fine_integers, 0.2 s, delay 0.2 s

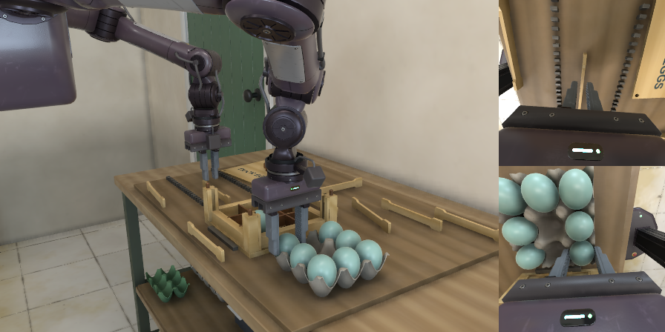R 409 -245 65, 0 0 -100, -100 4 0, 45. L 486 199 65, 0 0 -100, 100 -6 0, 16. Base. Camera -20 -838 416, 50 82 -28, 85 -52 -3
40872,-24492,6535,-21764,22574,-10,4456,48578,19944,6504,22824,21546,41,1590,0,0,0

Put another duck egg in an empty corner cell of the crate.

41188,-24511,6671,-21829,22741,233,3626,48582,19948,6499,22830,21549,44,1590,2,-5,0
